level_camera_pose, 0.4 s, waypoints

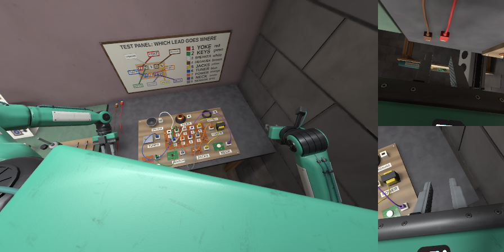R 386 498 307, 14 71 69, 99 -10 -10, 30. L -431 669 230, 16 61 -78, 98 0 20, 30. Base. Camera 737, 0 85 53, 100 0 0
R597625327514571569599490490030 L392667307516561422598500520030 B500500500

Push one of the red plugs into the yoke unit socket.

L395681298516561423598501521030
